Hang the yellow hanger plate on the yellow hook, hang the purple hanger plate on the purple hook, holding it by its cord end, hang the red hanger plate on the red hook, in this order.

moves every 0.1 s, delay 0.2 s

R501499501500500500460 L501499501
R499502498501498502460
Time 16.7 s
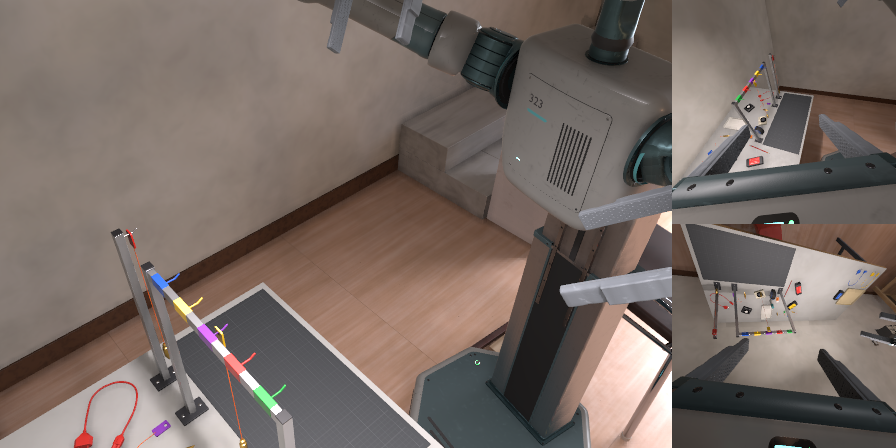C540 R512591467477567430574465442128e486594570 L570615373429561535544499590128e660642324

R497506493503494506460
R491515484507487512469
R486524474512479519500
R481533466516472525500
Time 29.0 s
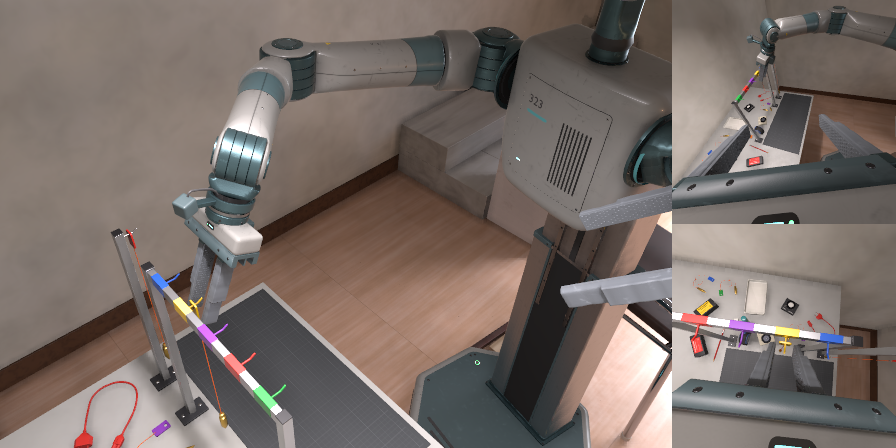C540 R447672401470591473434500575032e478618503 L570615373429561535544499590128e661642324

R507497508
R515494515
R526487528
R534480539499500501524
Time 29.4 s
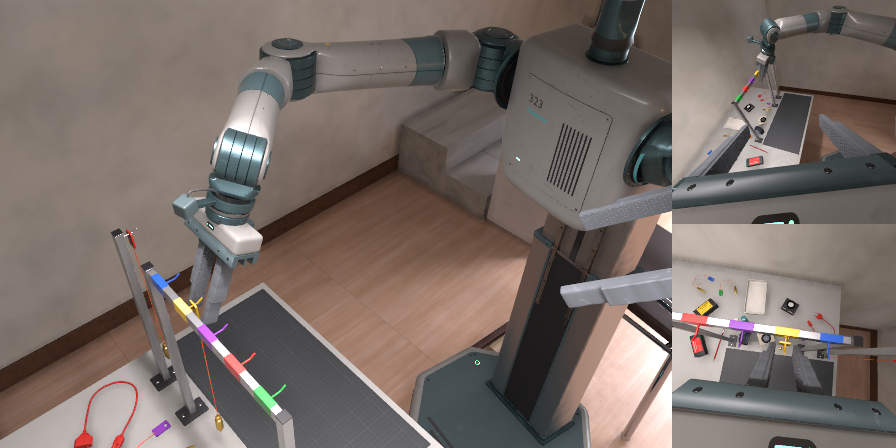C540 R447672401470591473434500575032e478617505 L570615373429561535544499590128e661642324

R537471549498501502500
R536463556498501502500
R532456559498502502500
R529451561498502502500
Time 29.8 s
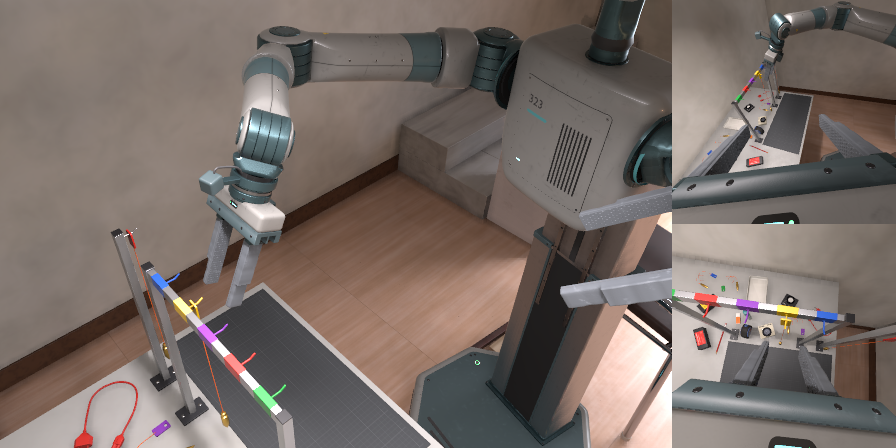C540 R457666412468590472434500575056e476613518 L570615373429561536544499590128e661642324

R526448560498502502500
R525447560498502502500
R524448559498502502500
R522451556498502502500
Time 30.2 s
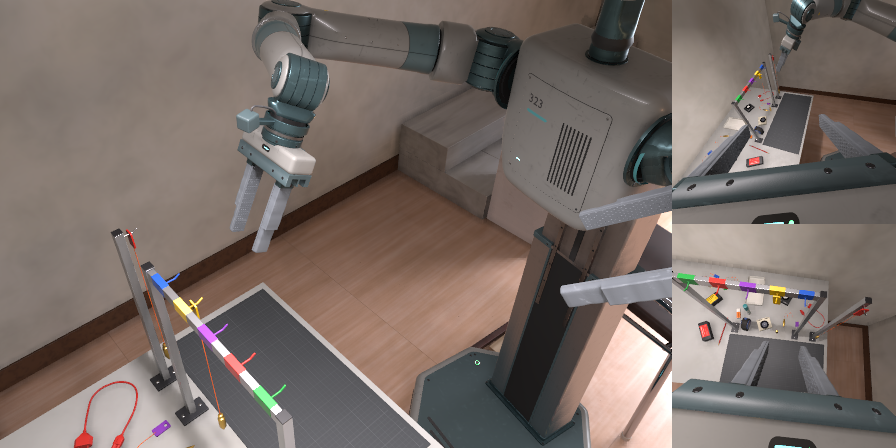C540 R466651430465589470436500577056e476605535 L570615373429561535544499590128e661642324

R518459547499502502500
R514470536499502502500e508483528
R509481522
R505490512
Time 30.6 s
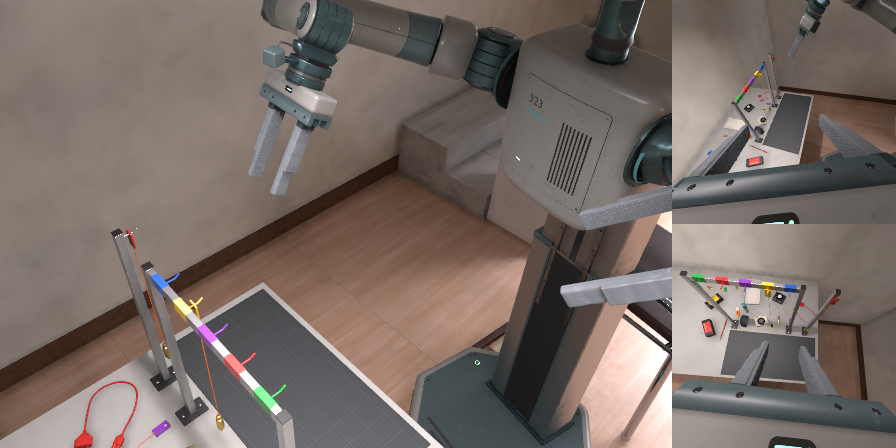C540 R472637445461587468437501578056e479599548 L570615373429561535544499590128e661642324

hold
hold
hold
hold
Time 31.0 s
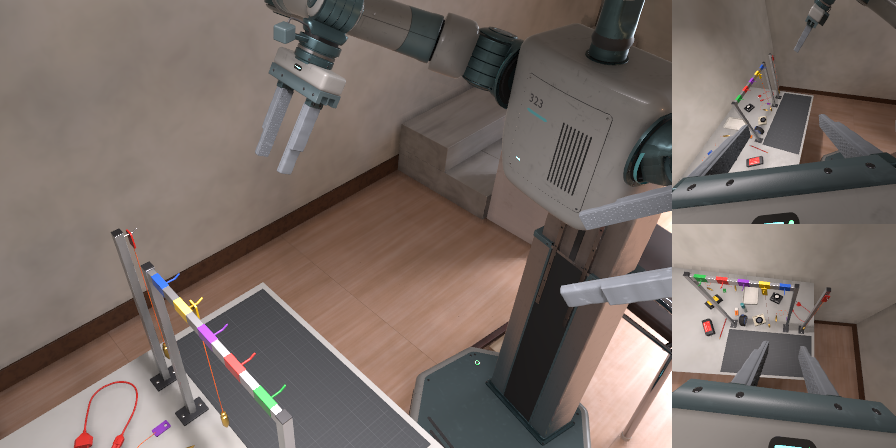C540 R474634449460586469438500579056e480597550 L570615373429561535544499590128e661642324

hold
hold
B500499500
B503494501
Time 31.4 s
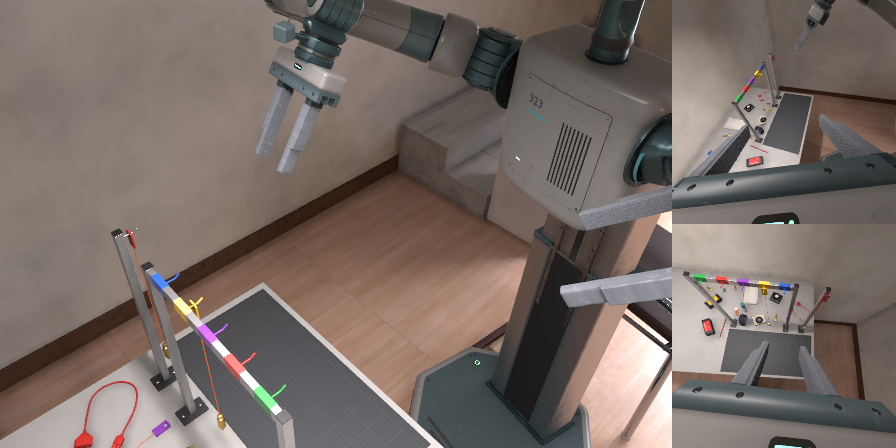C540 R474634449461586469438500579056e480597550 L570615373429561535544499590128e661642324

B508484503
B513472505
B517461507
B522453508
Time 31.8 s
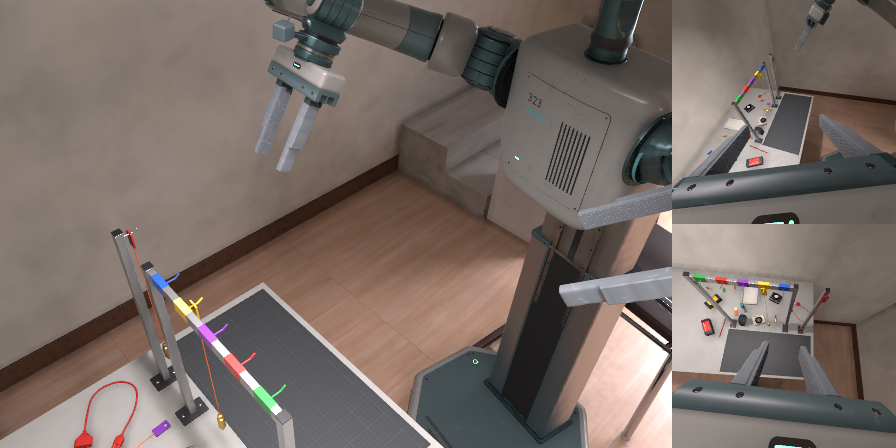C540 R471633450460586469438500578056e474597553 L568615374429561535543499590128e656642328

B525446509
B527441510
B528439511
B528439511
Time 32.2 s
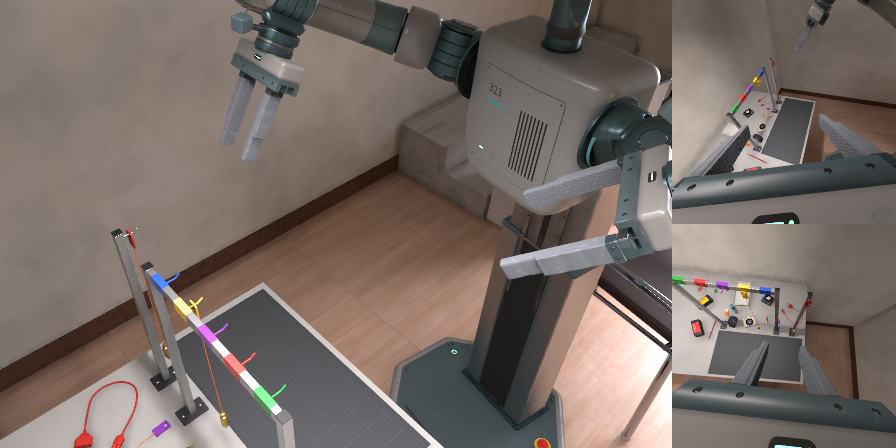C540 R452634461462586468436500577056e453597563 L550615387428561533541499591128e640642343

B527441510
B526445509
B523451508
B519459507
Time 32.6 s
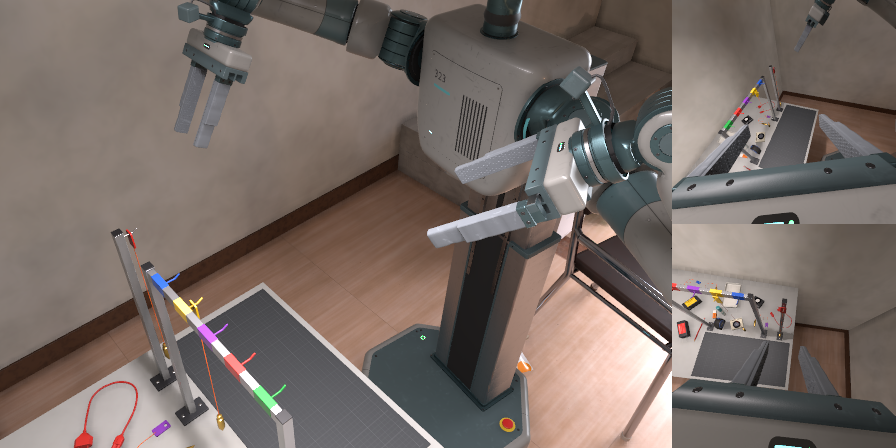C540 R431634471463586466434500575056e428597573 L531615400427561531538499592128e623642359

B514469506
B509480504
B504491502
B500495503
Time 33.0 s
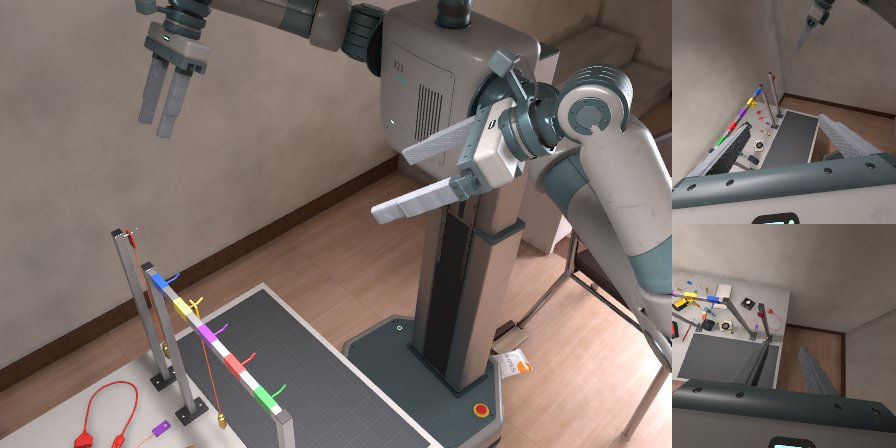C540 R415634478464586465432501573056e414597578 L517615409427562529536499593128e613642367

B499493509
B499486516
B499479523
B498471530
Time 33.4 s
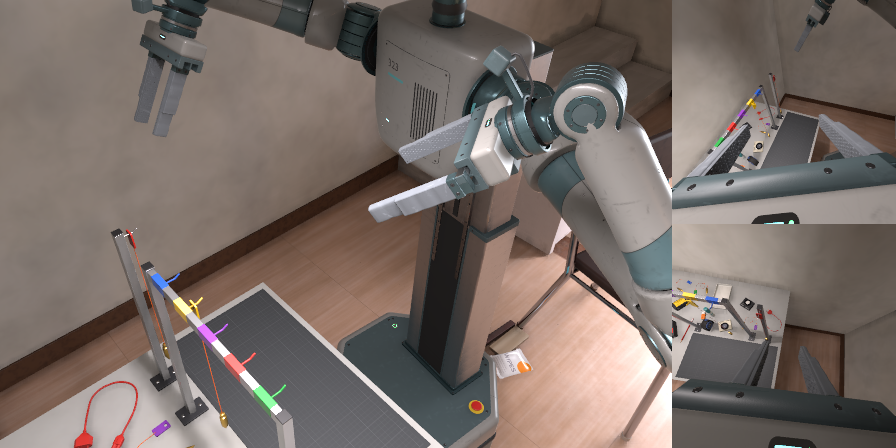C540 R417634476464586465431500572056e411597577 L520615409426561528535499594128e615642371

B498465537
B498460544
B498455550
B497450555
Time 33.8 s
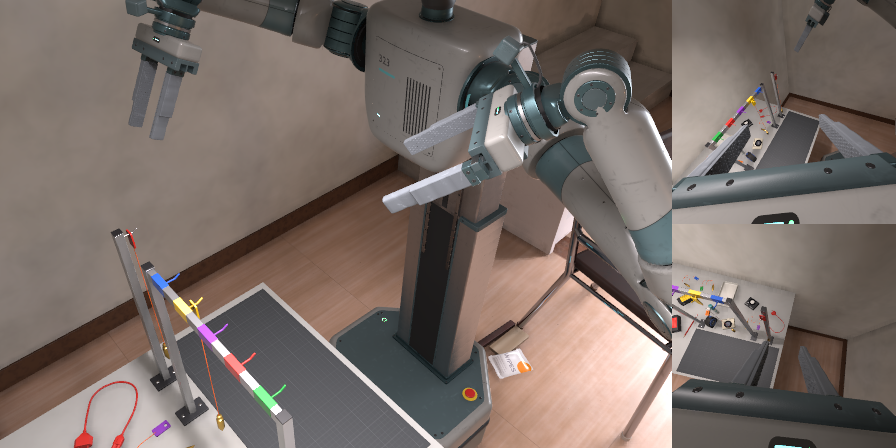C540 R414634474467586462424500565056e399597573 L523615417424561521526499597128e623642389

B498445560
B498440566
B498436570
B498433573
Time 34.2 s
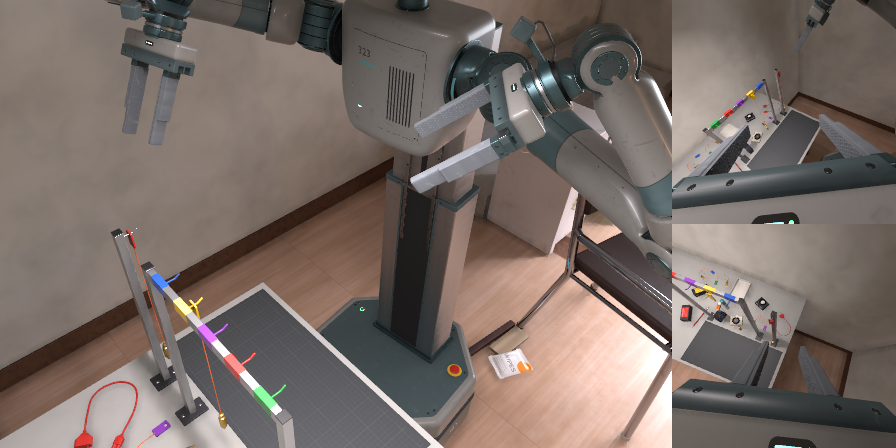C540 R414634467474586457415500552056e381597562 L531615429421561508509499600128e634642420

B499430576
B499428580
B499426582
B498425583
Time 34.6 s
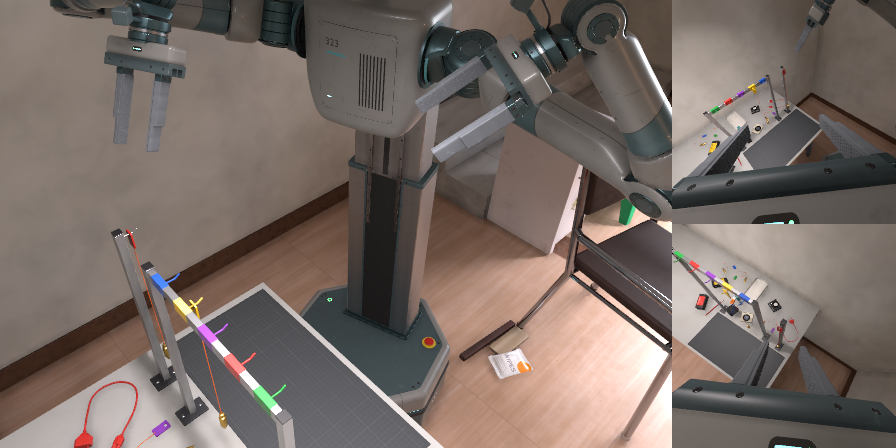C540 R414634459484586452405500532056e362597544 L536615447421561491488499599128e639642461

B498424583
B499424583
B499424582
B499426581
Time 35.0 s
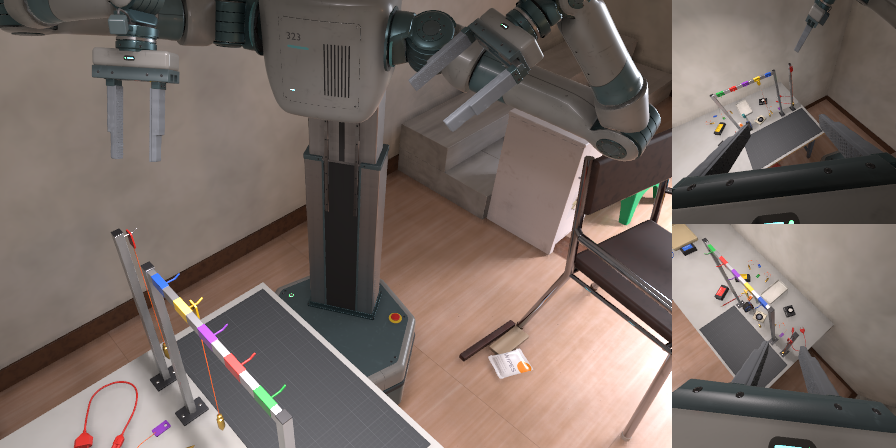C540 R417634450496586450400500509056e346597520 L538615468426561472464499593128e635642507

B499428580
B499430578
B498432574
B498436570
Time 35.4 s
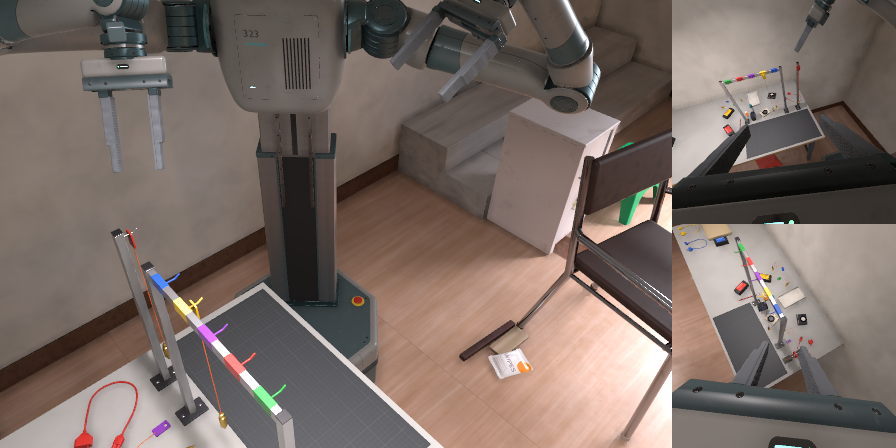C540 R421634442508586450401500485056e336597494 L535615488434561456443499582128e620642548

B498440566
B498444562
B498448557
B498454551
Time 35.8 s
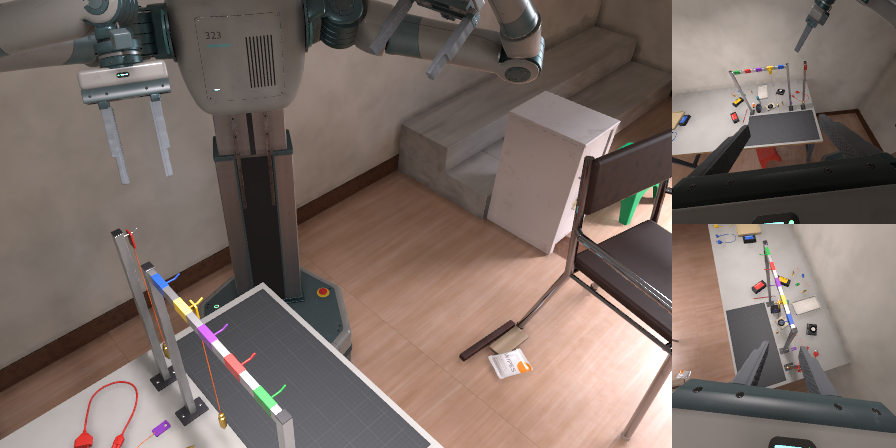C540 R426634437518586453406500465056e332597471 L528615505445561443428499569128e600642579

B498459545
B498465538
B498471532
B498478525
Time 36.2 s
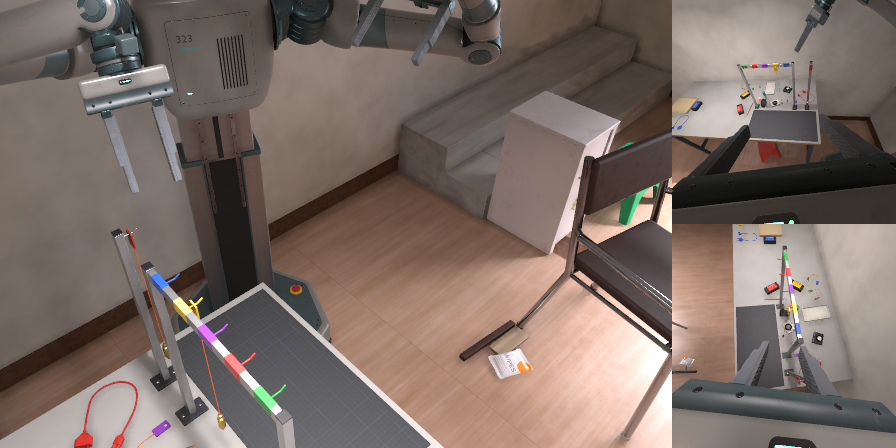C540 R430634433524586456412500452056e332597454 L522615515453561436419499558128e584642598

B498484518
B499490510
hold
hold
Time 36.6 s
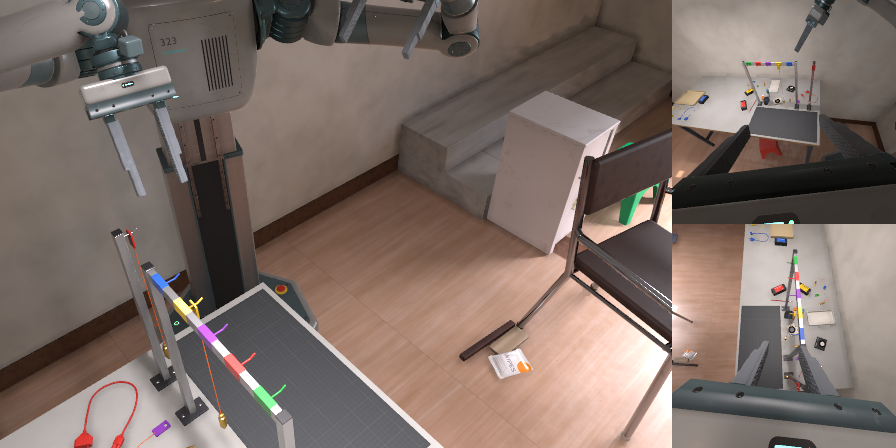C540 R432634432527586458416500446056e333597448 L518615520458561433415499552128e576642606

hold
hold
hold
hold
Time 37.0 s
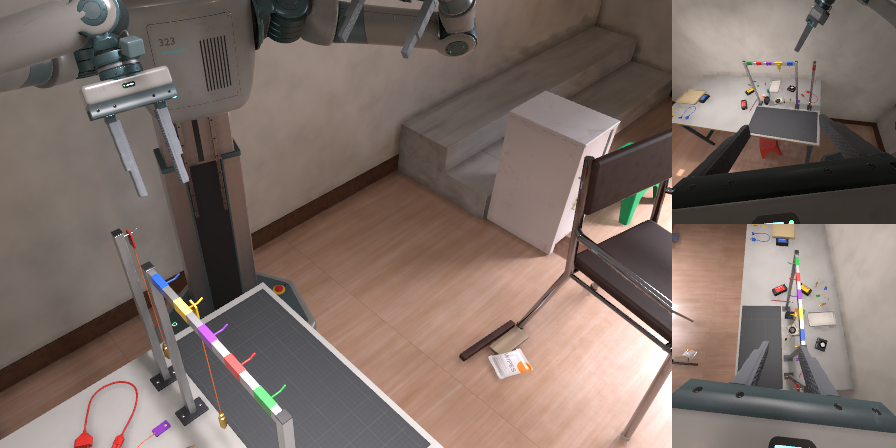C540 R433634432527586458416500446056e333597448 L518615520458561433415499552128e576642606

hold
hold
hold
R493502495502502498500
